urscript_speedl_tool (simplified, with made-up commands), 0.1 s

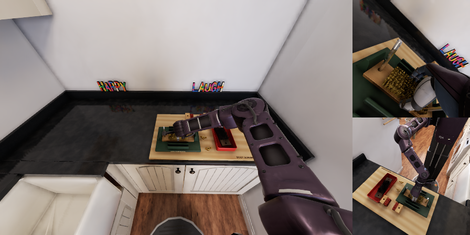R 10 568 431, 0 100 0, 2 0 100, 47, tips 12 9 105, 19 69 105, 5 69 105, -8 36 47, -18 32 46. Camera 622, 0 70 72, 100 0 0

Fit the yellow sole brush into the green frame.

speedl(in_tool([0.000, 0.000, 0.000, 0.00, 0.00, 0.00]), a=5)
rq_move(60)
set_thumb([0.000, -0.080, -0.010])
set_index([0.001, 0.059, 0.000])
set_middle([0.000, 0.060, 0.000])
set_ring([0.001, -0.001, 0.012])
set_little([-0.006, 0.000, 0.010])
